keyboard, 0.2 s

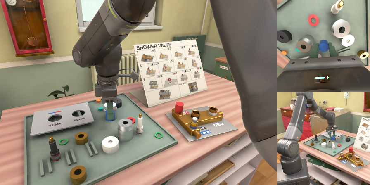R -94 342 509, 0 100 0, 20 0 -98, 32. Base. Camera 418, 1 45 89, 100 -3 0

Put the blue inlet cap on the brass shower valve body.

> d31 r17 w17 q8 x10
